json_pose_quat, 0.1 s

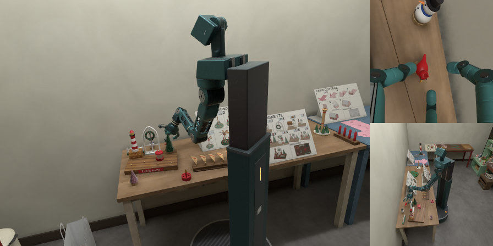R 602 -154 98, 60 -16 -79, 16 -94 31, 58, tips 0 -37 152, 33 19 152, -33 19 152. Base. Camera -535 863 783, 64 -68 -36, -75 -65 -10
{"arm": {"position": [0.602, -0.154, 0.098], "rotation": [0.124, 0.936, 0.125, 0.303], "gripper": 0.058, "thumb": [0.000, -0.037, 0.152], "index": [0.033, 0.019, 0.152], "middle": [-0.033, 0.019, 0.152]}, "base": [0.000, 0.000, 0.000]}

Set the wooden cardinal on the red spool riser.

{"arm": {"position": [0.609, -0.156, 0.068], "rotation": [0.124, 0.937, 0.125, 0.303]}}
